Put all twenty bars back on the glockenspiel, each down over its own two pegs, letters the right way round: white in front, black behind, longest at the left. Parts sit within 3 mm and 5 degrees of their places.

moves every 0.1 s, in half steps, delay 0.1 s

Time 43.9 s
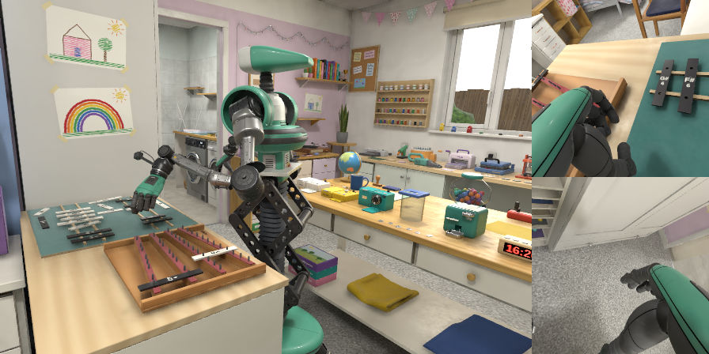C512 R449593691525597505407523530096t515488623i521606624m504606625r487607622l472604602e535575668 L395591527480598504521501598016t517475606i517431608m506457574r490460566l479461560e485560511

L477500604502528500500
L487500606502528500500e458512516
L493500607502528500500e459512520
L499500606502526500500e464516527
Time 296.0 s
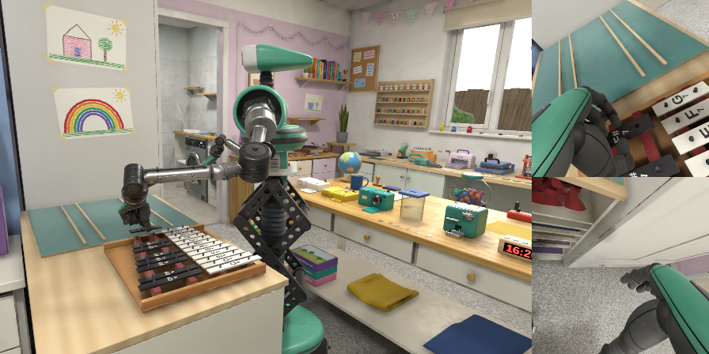C512 R431593675523597511403523507096t515488623i521606624m504606625r487607622l472604602e520574673 L412596492519597513561499421008t518470607i518438608m507455563r490457556l478458551e493538489

L494514511498500500500
L497512504
L500510500
L502510500
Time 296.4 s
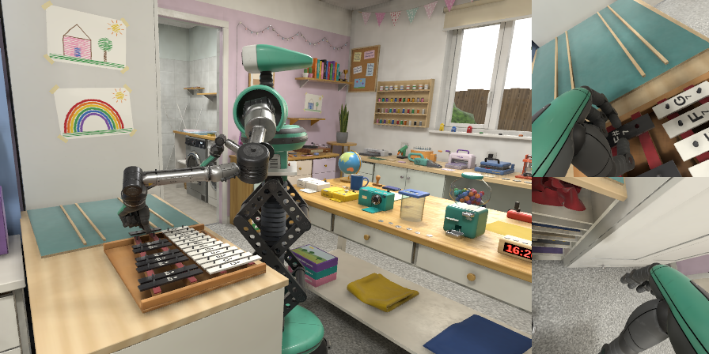C512 R431593675523597511403523507096t515488623i521606624m504606625r487607622l472604602e520574673 L411599493519597512561498421008t518470607i518438608m507455563r490457556l478458551e492539490

L502512500
L500514500
L498512500
L500508500t500493496i502508496
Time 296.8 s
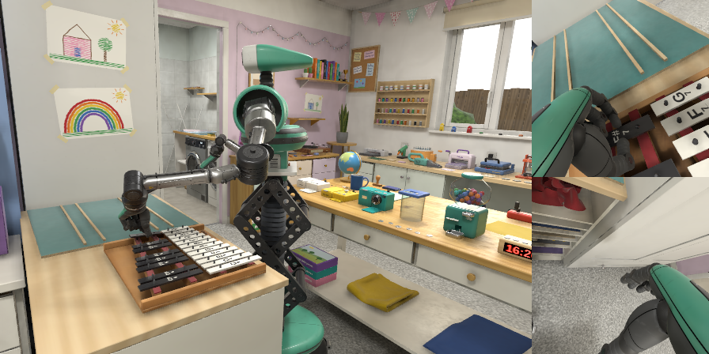C512 R431593675523597511403523507096t515488623i521606624m504606625r487607622l472604602e520574672 L412602493519597512561498421008t518470607i518438608m507455563r490457556l478458551e492540490

Lt500498499i501503499
L500500500t500501500i500499500
Lt500502500
Lt500503500i499497500
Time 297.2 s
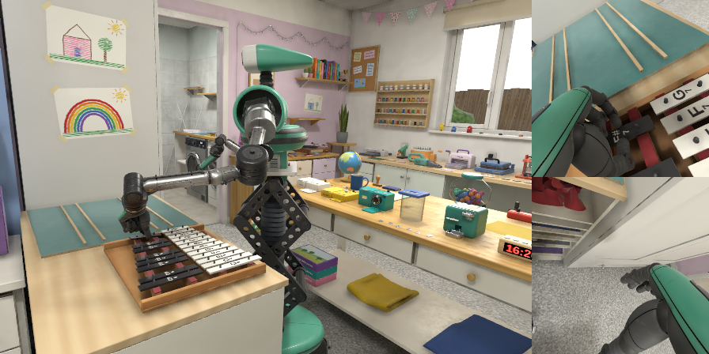C512 R431593675523597511403523507096t515488623i521606624m504606625r487607622l472604602e520574672 L412602493519597512561498421008t518470607i518438608m507455563r490457556l478458551e492540490

Lt500504500i499494500m500501504r500501502l500501502
Lm500502507r500502506l500501503
Lm500502507r500501504
Lt499500500m500500506r500503504l501501505
